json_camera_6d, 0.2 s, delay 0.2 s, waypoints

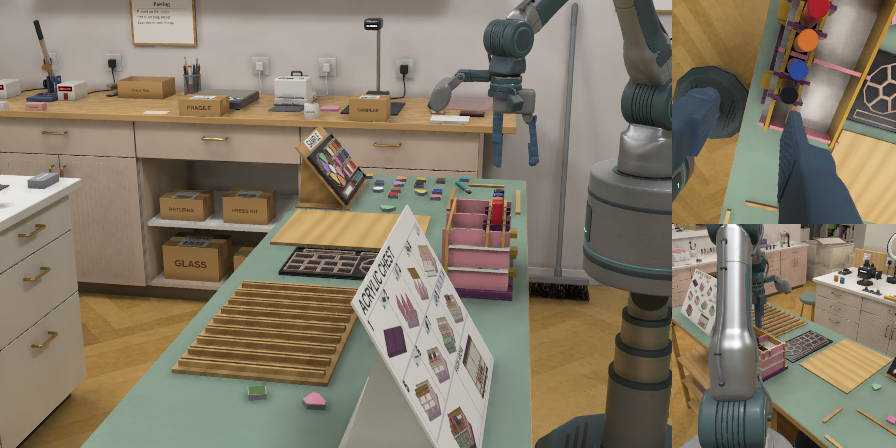R 343 -131 1820, 0 96 29, -98 -6 19, 55. Base. Camera 1522, -1 -95 -30
{"arm": {"position": [0.343, -0.131, 1.820], "rotation": [-0.195, 0.280, -0.940, -0.981, -0.057, 0.186], "gripper": 0.055}, "base": [0.000, 0.000, 0.000]}

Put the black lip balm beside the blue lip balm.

{"arm": {"position": [0.400, -0.184, 1.846], "rotation": [-0.195, 0.282, -0.939, -0.981, -0.056, 0.186], "gripper": 0.087}, "base": [0.000, -0.001, 0.000]}
